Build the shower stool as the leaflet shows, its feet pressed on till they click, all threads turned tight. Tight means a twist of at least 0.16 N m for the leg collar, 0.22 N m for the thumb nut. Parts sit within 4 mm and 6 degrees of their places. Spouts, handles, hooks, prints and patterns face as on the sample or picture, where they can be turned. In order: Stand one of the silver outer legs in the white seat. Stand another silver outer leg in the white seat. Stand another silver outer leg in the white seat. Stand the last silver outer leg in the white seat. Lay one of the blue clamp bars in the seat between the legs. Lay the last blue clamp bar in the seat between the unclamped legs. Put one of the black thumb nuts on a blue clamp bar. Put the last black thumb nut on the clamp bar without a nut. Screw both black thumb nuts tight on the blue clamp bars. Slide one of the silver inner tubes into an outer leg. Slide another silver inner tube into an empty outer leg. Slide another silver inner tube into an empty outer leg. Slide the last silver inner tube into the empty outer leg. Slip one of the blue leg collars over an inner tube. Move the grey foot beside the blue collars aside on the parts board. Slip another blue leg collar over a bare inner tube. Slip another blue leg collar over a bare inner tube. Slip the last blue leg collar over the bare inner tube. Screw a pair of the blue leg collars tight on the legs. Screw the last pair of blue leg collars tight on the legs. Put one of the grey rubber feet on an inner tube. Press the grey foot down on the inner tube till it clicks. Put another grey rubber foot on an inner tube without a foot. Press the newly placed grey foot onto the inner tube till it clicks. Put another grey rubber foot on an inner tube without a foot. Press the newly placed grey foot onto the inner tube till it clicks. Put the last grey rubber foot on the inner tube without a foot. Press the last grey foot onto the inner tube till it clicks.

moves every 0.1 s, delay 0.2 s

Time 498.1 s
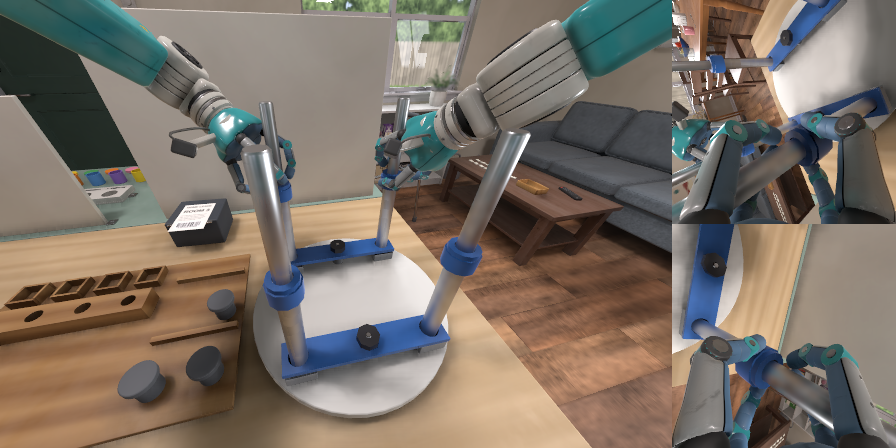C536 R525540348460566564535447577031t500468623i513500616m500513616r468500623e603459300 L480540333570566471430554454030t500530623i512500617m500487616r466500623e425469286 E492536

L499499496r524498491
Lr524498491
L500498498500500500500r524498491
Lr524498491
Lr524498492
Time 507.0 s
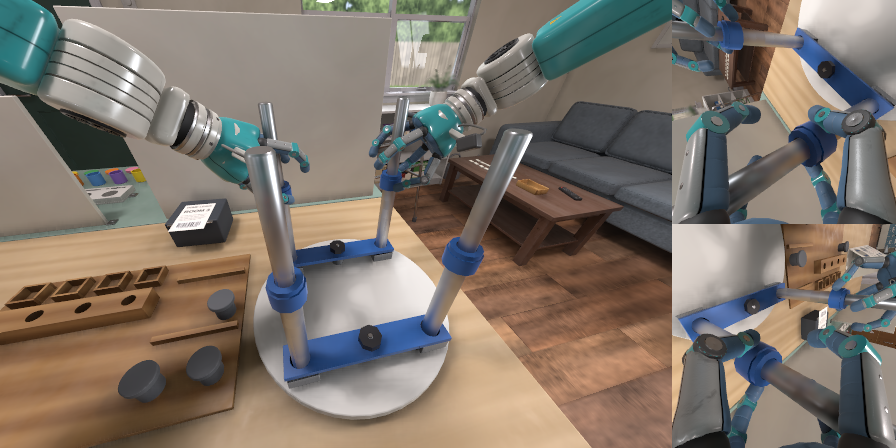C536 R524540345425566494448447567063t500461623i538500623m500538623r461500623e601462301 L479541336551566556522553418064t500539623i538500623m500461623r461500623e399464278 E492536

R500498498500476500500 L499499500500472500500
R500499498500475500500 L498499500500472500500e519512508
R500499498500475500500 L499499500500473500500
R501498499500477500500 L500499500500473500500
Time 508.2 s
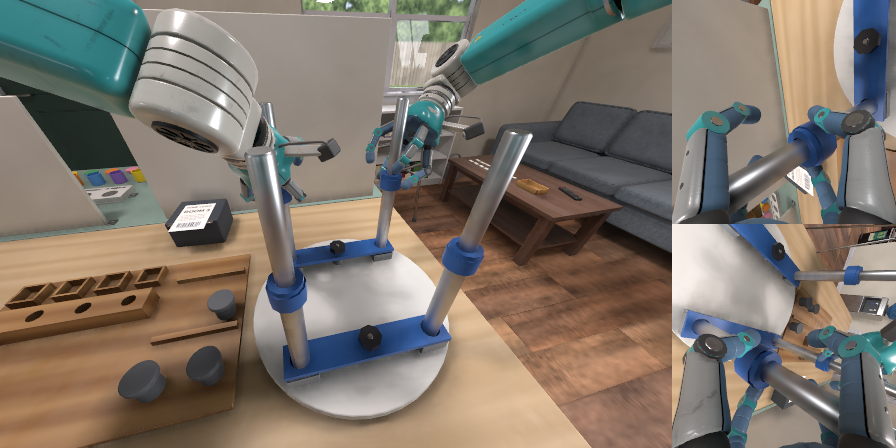C536 R524540343443566450418447522061t500463623i537500623m500537623r462500623e577476307 L477541336501566575570553453062t500538623i537500623m500463623r462500623e411477283 E492536

R499498499500511500500t500510496i485500495m500484495r518500494 L501498499500513501500t500490496i485500495m500515494r518500494e489493497
R499498499500519500500t500513495i482500493m500482493r522500492 L501498498501522501500t500487496i482500494m500518494r521500493e480487494
R500497499500524501500t500515495i484500494m500485494r522500492 L501497498501527500500t500485496i485500495m500515495r522500493
R500497499500525500500t500516495i490500497m500491497r523500492 L501496498501528500500t500484496i490500497m500510497r523500493
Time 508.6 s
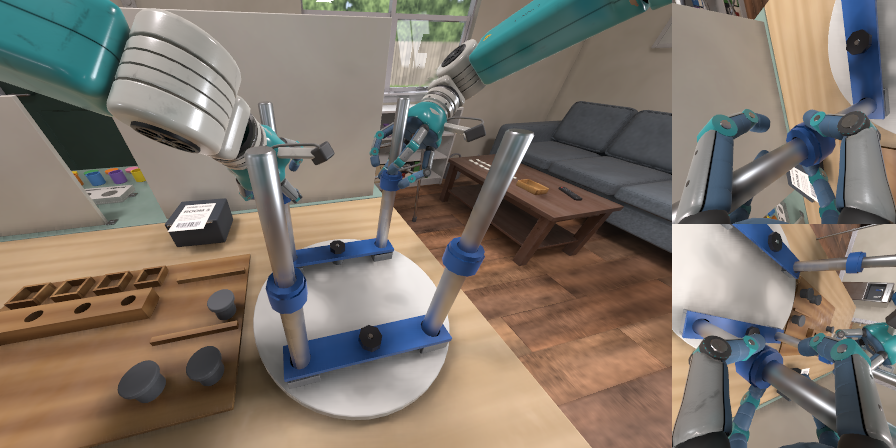C536 R524541344438566457421447532042t500468622i524500620m500523620r467500623e581474306 L477541336510566574563554444043t500533622i523500620m500477620r466500622e409475282 E492536

R500497499500524500500i495500499 L501496498501528500500i495500499m500505499
R500497499500524500500i499500500m500499500 L501497498500528501500t500485495i498500500m500502500r523500492e488481495
R500497499500524500500 L501497498500527501500
R500497500500524500500 L501497498500527500500
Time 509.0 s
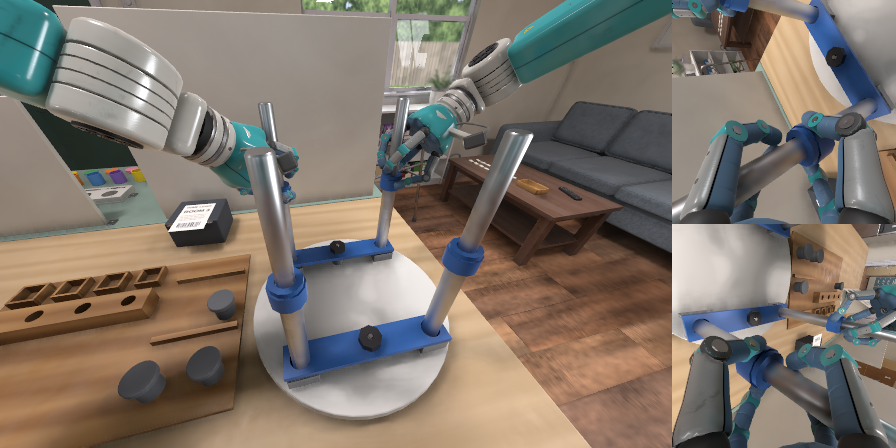C536 R524541345427566482438447558029t500469622i512500616m500512616r468500623e595466303 L478541335540566564536553423030t500531623i512500616m500488616r467500623e399471278 E492536

R500497500500524500500 L501497498500528500500
R500497500500525500500 L501497497500528500500
R500497500500525500500 L501497497500528500500
R500497500500524500500 L500498497500528500500
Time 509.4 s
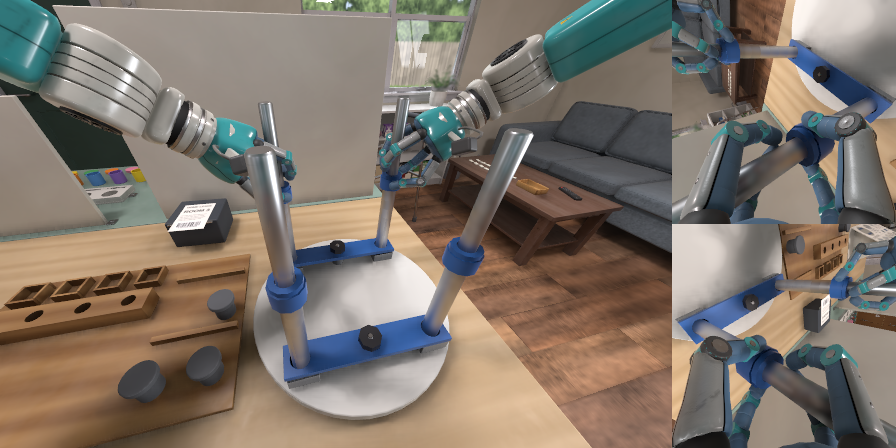C536 R524541346426566512466447578030t500469622i512500616m500512616r468500623e605460299 L479541335564566540498553415029t500531623i512500617m500489617r467500623e401459279 E492536

R500498500501524500500 L500498497500528500500e520497507
R500498500501524500500 L500498496500528501500
R500498500500524500500 L500498496500527501500
R501498500500524500500 L499498496500527500500
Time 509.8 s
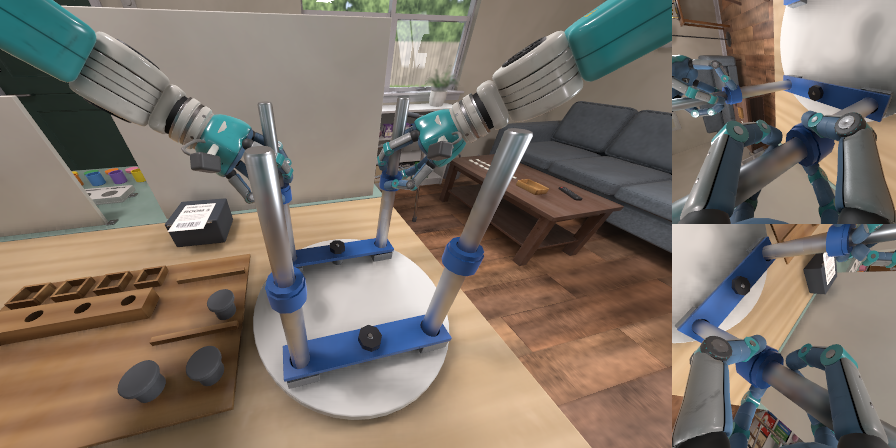C536 R524541347433565535492446584030t500469622i512500616m500512616r468500623e607458298 L480541334574565515469554422029t500531623i512500617m500489617r467500623e408457281 E492536

R501498500500524499500 L498498496500528500500
R501498500500524499500 L498499496500528501500
R501498500500524500500e488505506 L498499497499527501500
R501498500501523500500 L498499497499525500500
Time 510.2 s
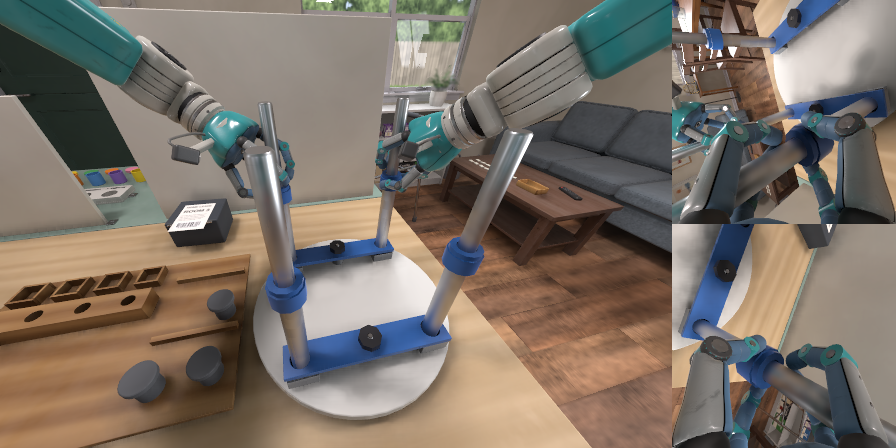C536 R525541347452566558525447581030t500468622i512500616m500512616r468500623e604459299 L480541333573566481437554444029t500531623i512500617m500489617r467500623e421465286 E492536

R501498500501515500500 L497499496500516500500
hold
hold
hold
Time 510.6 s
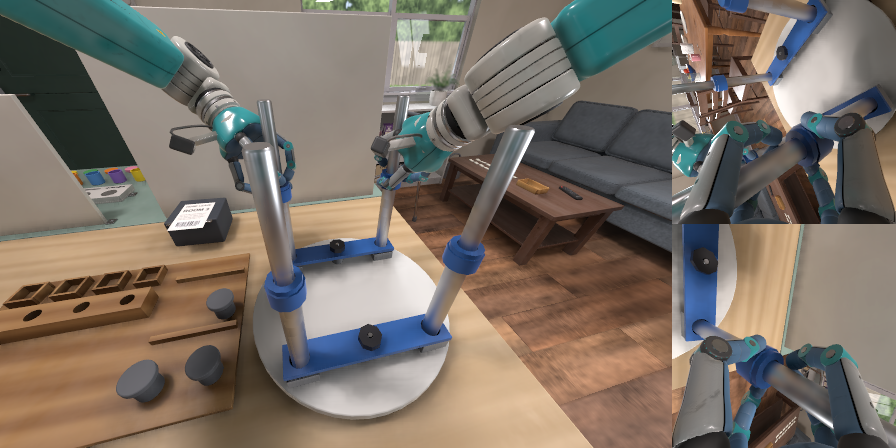C536 R525540348466566567543447573030t500468622i512500616m500512616r468500623e600460301 L480540332566566464425554462028t500530623i512500617m500489617r466500623e430474286 E492536

hold
L500498498500500500500
Rr522499492 Lt500487495r524499492
Rr522499492 Lr524499492
Rr522499492 Lr524498492
Rr522498492 L500498499500500500500r524498492
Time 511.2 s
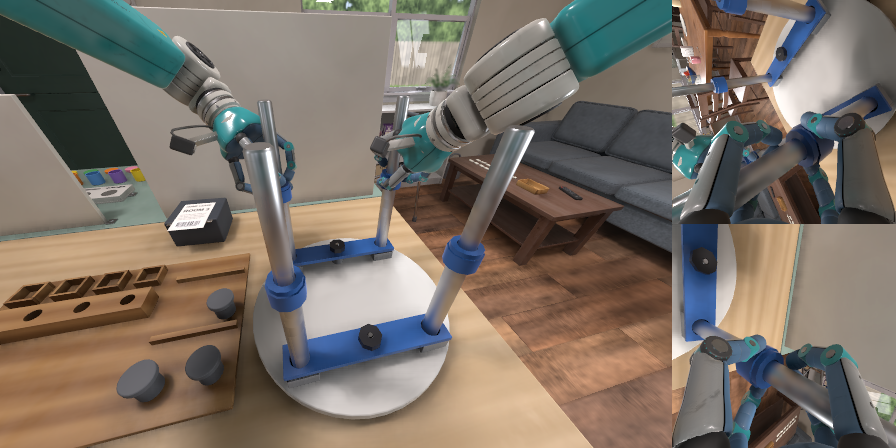C536 R525540348466565567543447573030t500468622i512500616m500512616r468500623e601461301 L480540332566566464425554462028t500530623i512500617m500489617r466500623e430475287 E492536

Rr522498492 Lr524498492
Rr522498492 Lr524498492
Rr522498492 Lr524498492
Rt500514496r520498493 Lt500488496r522498493
Rt500506498r509499497 L499498498500499500500t500494498r510499498
R501498500500499499500t500499500r499500500 L498499498499498501500t500501500r499500500
R501498500500498499500t500499500i502500500m500502500r498500500 L498499498498498501500t500502500i502500500m500498500r499500500
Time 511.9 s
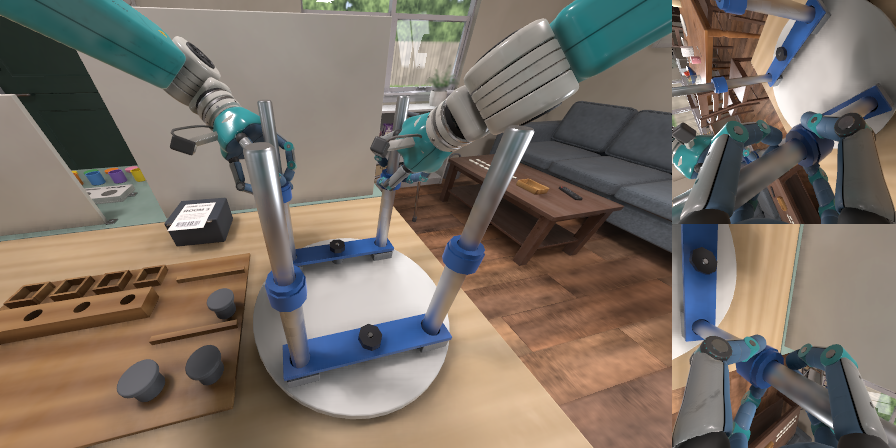C536 R525540348466565567543447573030t500468623i512500616m500512616r468500623e601461301 L480540332566566464425554462029t500531623i512500617m500489617r466500623e431475287 E492536

Rt500498500i503500501m500503501r498500500 L498499498499498501500t500503500i504500501m500496501r498500500
R501499499500492500500t500497500i505500501m500505501r497500500 L499500499500490500500t500504500i505500501m500495501r498500500
R500499498500482500500t500494500i517500504m500517504r494500500 L500500499500480500500t500507500i517500504m500482504r493500500
R500499498501476500500t500493500i519500505m500519505 L500498499500474500500t500504500i520500505m500480505r492500500
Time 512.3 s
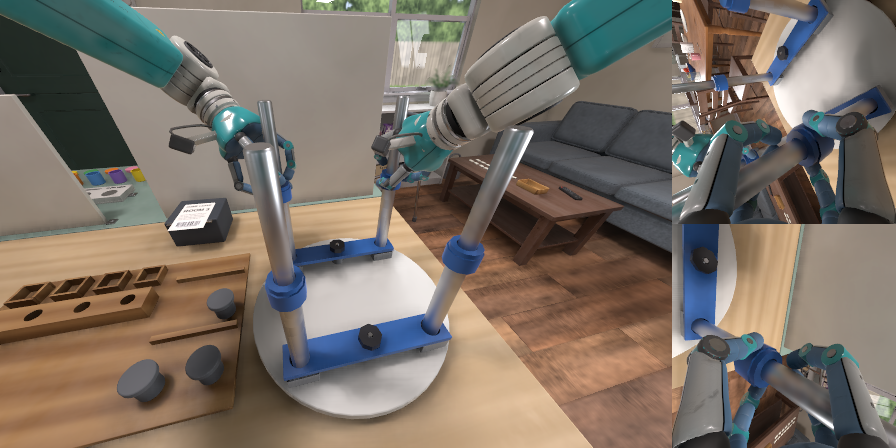C536 R525540348465566567541447574035t500465623i513500616m500513616r466500623e601460301 L480540332567566465426554460032t500533623i513500617m500487617r463500623e429474287 E492536

R500499497501475500500t500494500i518500505m500518505r498500500 L501497499500472500500i518500504m500482504r494500499
R500499497500476500500t500500501i512500503m500512503 L502498500500472500500t500501500i512500502m500488502r500500499
R499498498500476500500t500503500i507500501 L501498501500473500500i507500501m500493501r505500500
R499498499500475500500i504500501m500504501 L500498501500473500500m500496501
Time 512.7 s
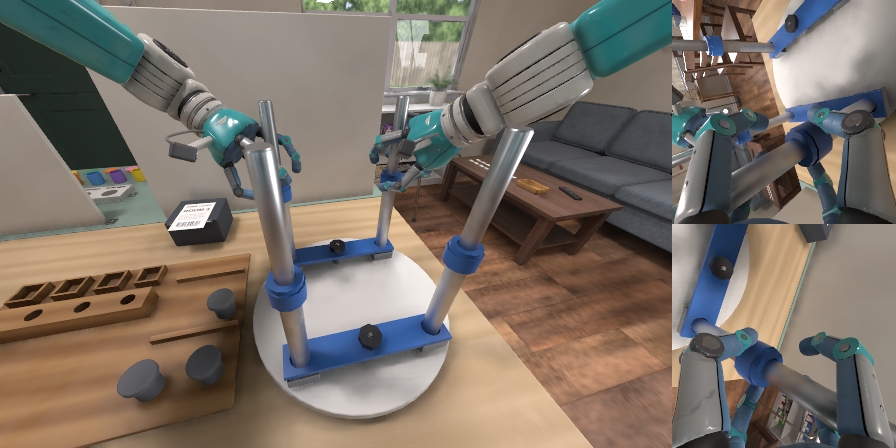C536 R525540348447565554517446583059t500458623i531500621m500531621r461500623e606459299 L480540333575566489444554437056t500538623i531500622m500469622r456500623e416462285 E492536

R499498499500475500500i503500501 L500498501500472500500i503500501
R499498498500476500500m500502500 L501498501500472499500
R499498497500476500500i501500500e494506504 L500499501500473499500m500499500
R500499497500476500500m500501500 L499499501500473500500
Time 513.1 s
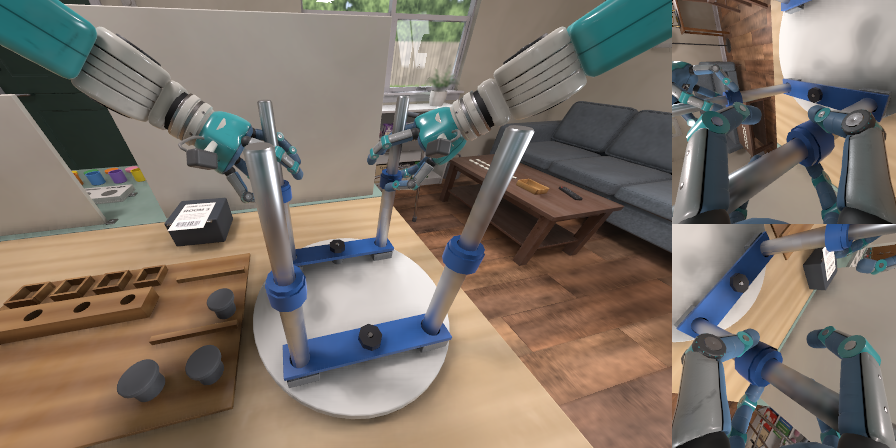C536 R524540347431566531487446583063t500461623i538500623m500538623r461500623e606457298 L480540334573566520474553420063t500539623i538500623m500462623r460500623e407456281 E492536

R501499497499476500500 L499498501500472500500
R500498498500476500500 L499498501500472500500
R500498498500476500500 L498499501500472500500
R500498498500475500500 L498499501501472500500
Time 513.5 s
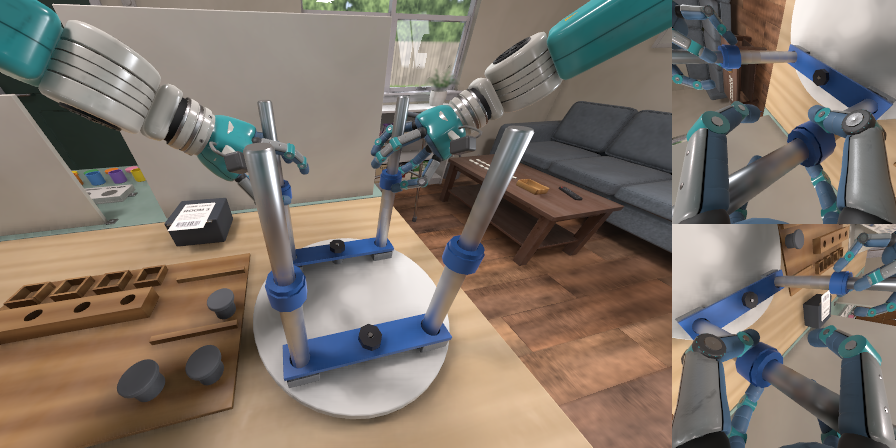C536 R524540346425566505458447574064t500461623i539500623m500539623r461500623e603460300 L479540335559566547508553416064t500539623i539500623m500461623r461500623e399461278 E492536

R500498498500475500500 L499498500500472500500e508518504
R500499497500476500500 L499498500500472500500
R500499497500476500500 L499499500500472500500
R500498498500476500500 L499500500500472500500e524514509
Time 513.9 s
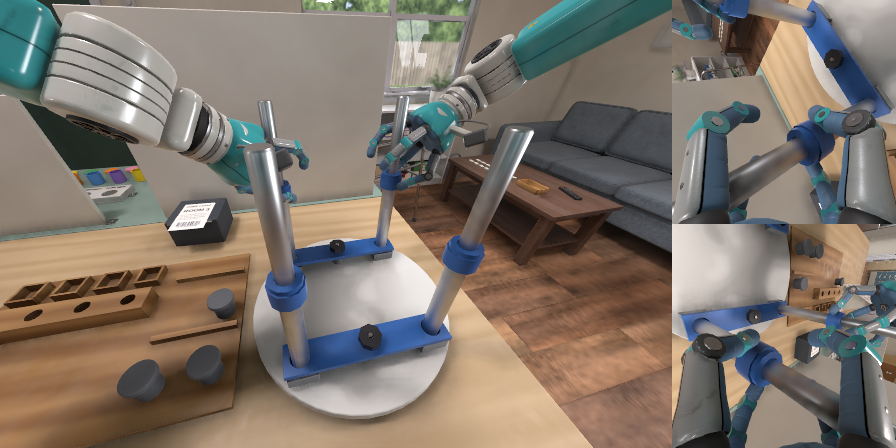C536 R524540345428566478434447553064t500461623i539500623m500539623r461500623e595466304 L478540336535566566541553426064t500539623i539500623m500461623r461500623e399471278 E492536

R500498499500476500500 L498499500500473500500
R501499498500483500500 L499498499500481500500
hold
R501498499500499500500 L500498499501498501500
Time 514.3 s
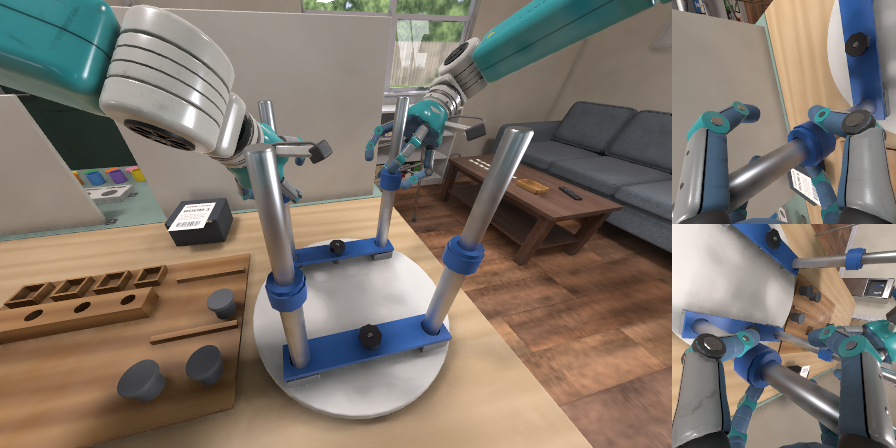C536 R524540344440566454420447527064t500461623i539500623m500539623r461500623e580474307 L477540336506566575567553448064t500539623i539500623m500461623r461500623e408477282 E492536

hold
hold
R499498499t500501500i498500500m500498500r501500500 L500499500500501500500t500499500i498500500m500501500r502500500
R499498499500501500500t500510500i490500500m500490500r510500500 L500499499500502500500t500490500i490500500m500510500r510500500
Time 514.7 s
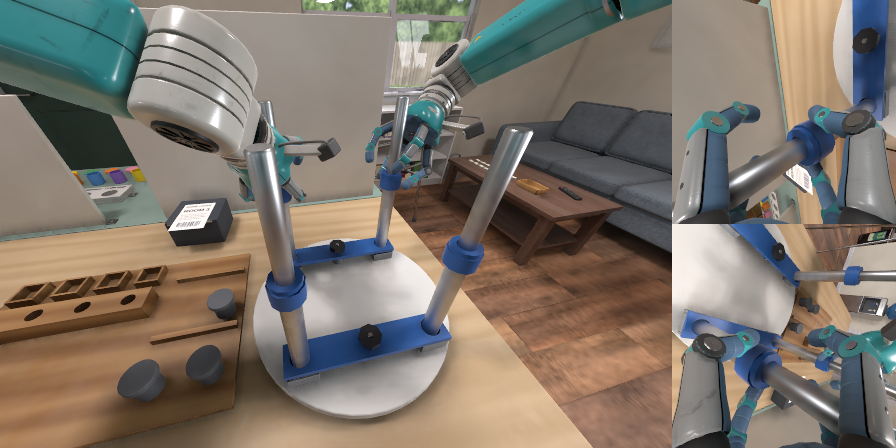C536 R524540343444566450418447522064t500461623i539500623m500539623r461500623e576476307 L477540336500565576571554454064t500539623i539500623m500461623r461500623e411478283 E492536

R500498499500502500500t500502500i496500500m500496500r504500500 Lt500497500i496500499m500504500r504500499
R500498499500504500500t500507499i490500498m500490498r511500498 L500499499500503500500t500493499i489500498m500511498r511500498
R500498499500511500500t500510497i485500495m500485495r518500495 L501498499500513500500t500490496i484500494m500516495r518500494e488491497
R500498499500519500500t500514495i481500493m500481493r522500492 L501498498500522500500t500487495i481500493m500519493r522500492
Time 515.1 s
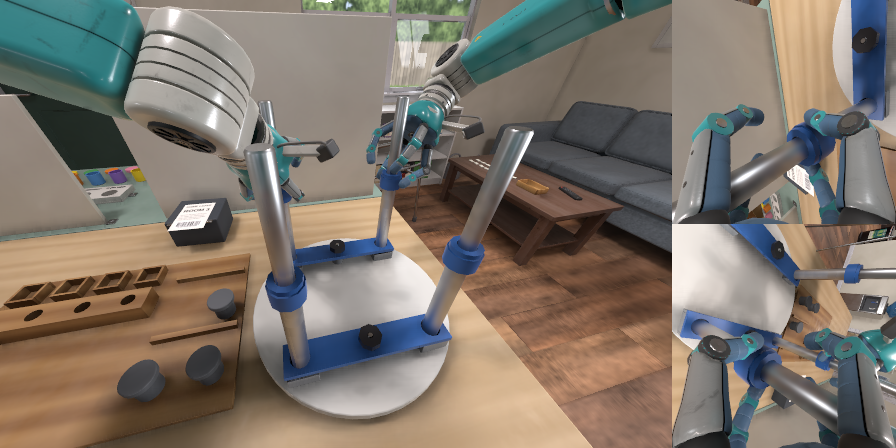C536 R524540343443566451419447523054t500466623i533500623m500533623r464500623e577476307 L477541336501565576570554452054t500534623i533500623m500467623r465500623e410478282 E492536

R500497499500524500500t500513496i487500495m500487495r520500493 L501497498501527500500t500488496i487500495m500513495r520500493
R499497499500525500500t500516495i490500496m500490496r523500492 L501496498501528500500t500485496i490500497m500510497r523500493
R499497499500524500500i495500499m500495499 L501496498501528501500i495500499m500505499e483482493
R499497499500524500500 L501497498500528501500
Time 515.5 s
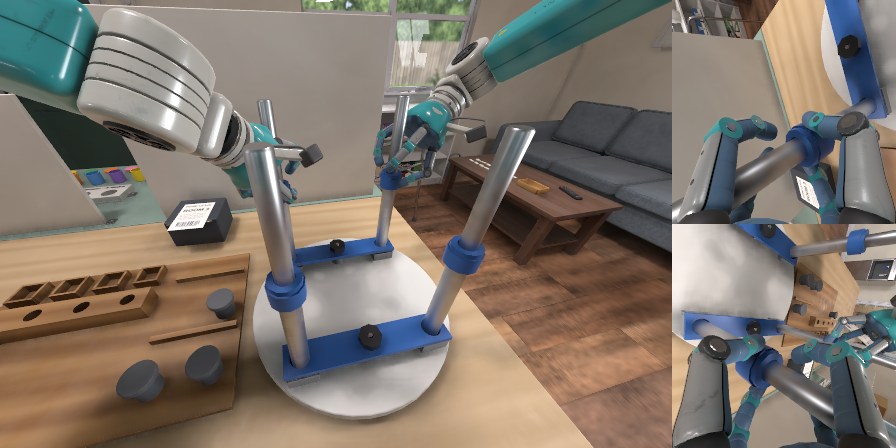C536 R524540344433566466427447542036t500467622i517500617m500517617r467500623e589469305 L478541336522566572554553435035t500532622i516500617m500484617r467500622e403475280 E492536

R499497499500524500500 L501497498500528500500
R499497499500524500500 L501497498500528500500
R499497499500524500500 L501497498500528500500
R500497500500524500500 L501497497500528500500
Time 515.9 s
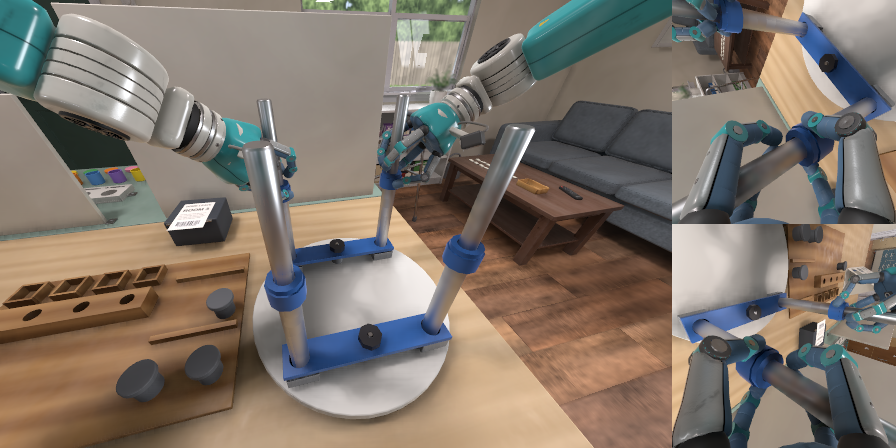C536 R524540345425566492446447565031t500468622i512500616m500512616r468500623e600463302 L479541335549566557524553419029t500531623i511500616m500488616r467500623e397467277 E492536

R500497500500524500500 L501498497500527500500
R499497500501525500500 L501498497500527500500
R499498500501525500500 L501498496500528500500
R499498500500524500500 L500498496500528501500
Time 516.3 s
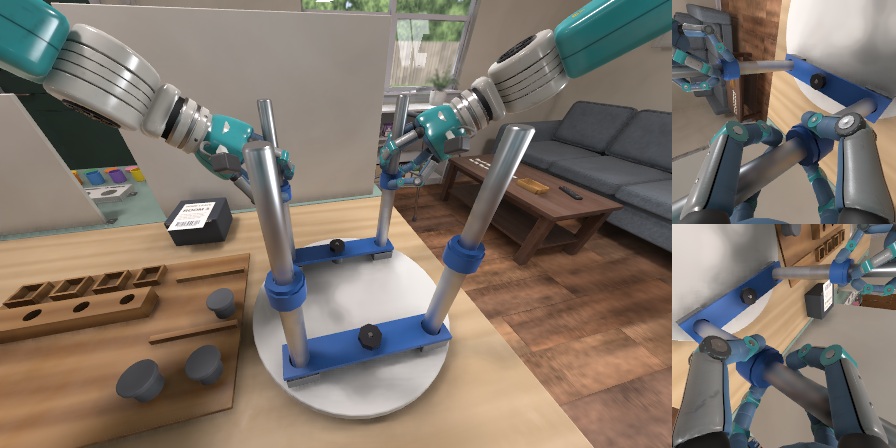C536 R524540346428566522476447581031t500468622i512500616m500512616r468500623e606458298 L479541334569566530486553417029t500531623i511500616m500488616r467500623e406456281 E492536

R500498500500524500500 L500498496500528501500
R500498500500524500500 L500498496500528500500
R500498500500524500500 L499499496499527500500
R500498500501524500500 L499499496500527500500e521528507
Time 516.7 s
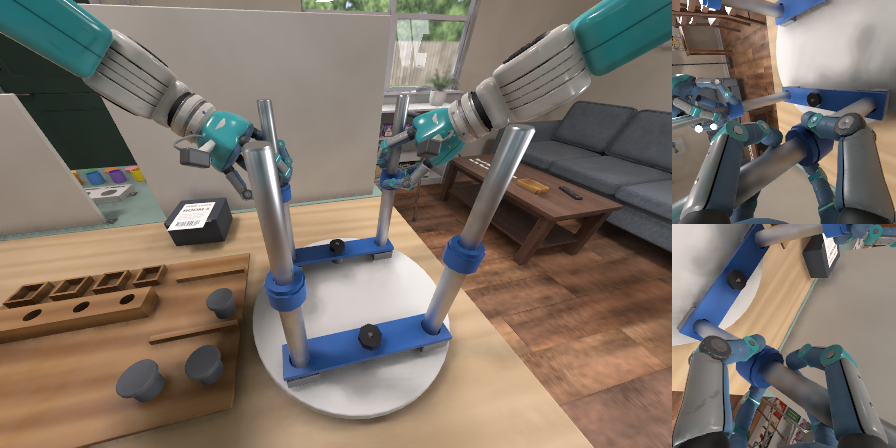C536 R524540347439566544503447585031t500468622i512500616m500512616r468500623e606457298 L480540334575566504457554428029t500531623i511500616m500488616r467500623e414457283 E492536

R500498500501524500500 L498499496500527500500e524536506
R501498500500523500500 L497499496499525501500
R501498500500515500500 L498499496499516501500
hold
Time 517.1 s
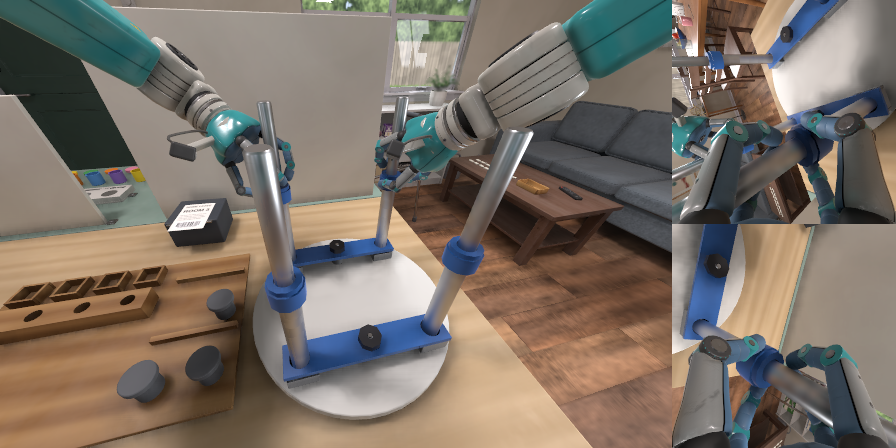C536 R525540348458566562533447578031t500468622i512500616m500512616r468500623e602459300 L480541332571566474432554451028t500530623i511500616m500488616r467500623e424469286 E492536

L499499497500501500500
Li500500501r524499491
Rr522499492
Rt500512497r517499495 Lt500490496r518499494
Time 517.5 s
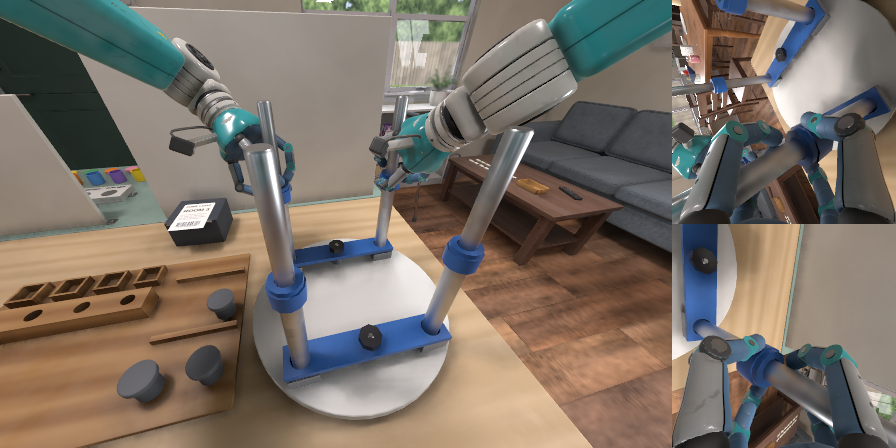C536 R525540348466566567543447573031t500467622i512500616m500512616r468500623e600460301 L480541332566566463425553461028t500530623i511500616m500488616r467500623e430475287 E492536

R501498500501499499500t500504499r506500499 L499498499499499500500t500496499i500500499r506500499
Rt500499500i501500500m500501500r499500500 L499498499499498500500t500501500i501500499m500499500r499500500
R501498500500498499500t500498500i502500501m500502501r498500500 Lt500502500i502500500m500498500r498500500
R501499500500496500500t500498500i504500501m500504501r497500500 L499499499500496500500t500503500i504500501m500496501r497500500
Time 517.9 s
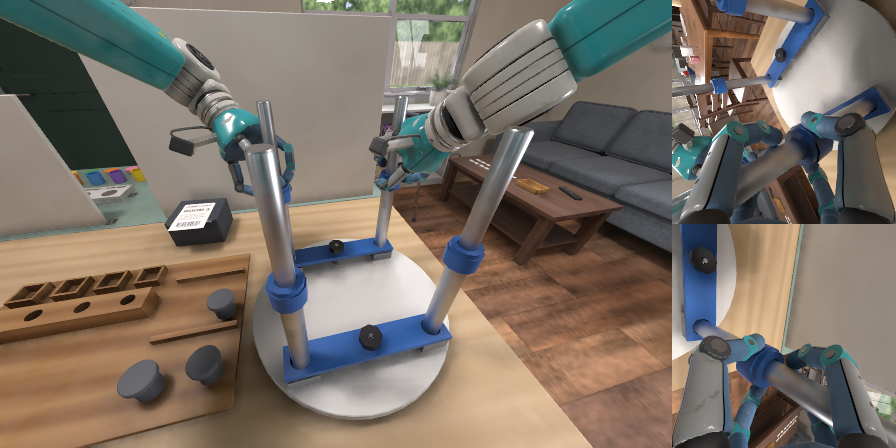C536 R525540348466566567543447573032t500467623i512500616m500512616r468500623e600460302 L480541332566566463425553461029t500531623i511500617m500488616r466500623e430475287 E492536

R501499499500489500500t500497500i505500501m500505501r497500500 L500500500500487500500t500504500i505500501m500495501r497500500
R501499498500481500500t500494500i518500504m500518504r494500500 L501499500500478500500t500508500i518500505m500482505r493500500
R500498498500476500500t500493500i520500505m500520505r497500500 L501497500500473500500i520500505m500480505r493500499
R499498498500475500500t500495500i518500505m500518505 L501497500500472500500t500502500i518500505m500482505r497500500
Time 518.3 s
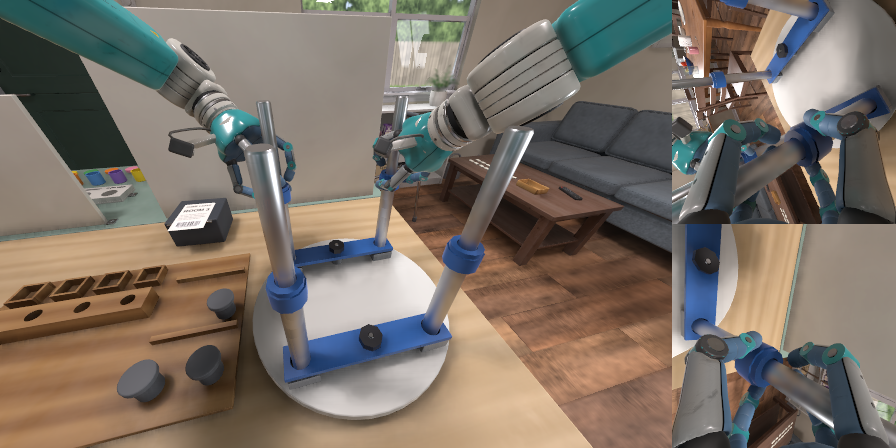C536 R525540348461566564537447576038t500463623i515500617m500515617r465500623e602460301 L479541332569566469429553454036t500534623i514500617m500485617r463500623e426471286 E492536

R499498499501475500500t500501500i511500503m500511503 L501497500500472500500i512500503m500489503r502500500
R499499499501476500500t500504500i506500501m500506501 L501498500501473500500m500493501
R499499498500476500500i504500500m500504500 L501498501501473500500i504500500r503500500
R499498498500475500500 L501498501500472499500i502500500m500498500
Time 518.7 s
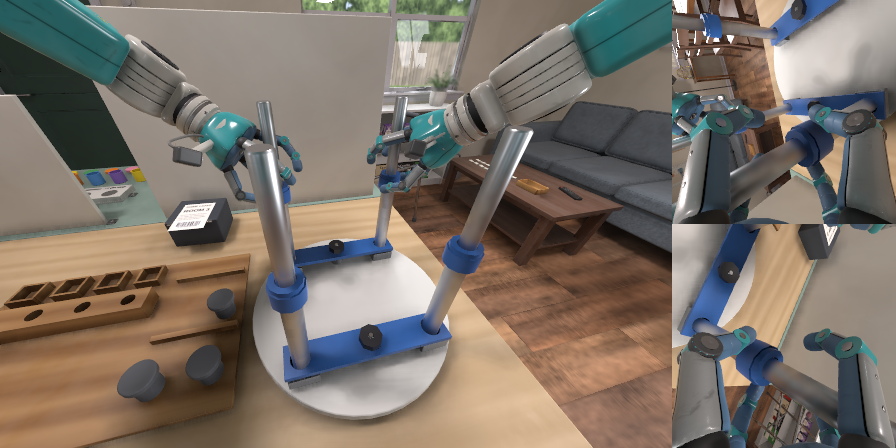C536 R524540347441566547507446584064t500457623i535500623m500535623r462500623e607458298 L480541333575566499453553430060t500539623i534500623m500465623r458500623e413460284 E492536

R500498497500475500500 L500498501500472499500
R500498497500476500500e495505503 L500499501500473500500i501500500
R500498498500476500500 L499499501500473500500
R500499498499476500500 L499498501500472500500
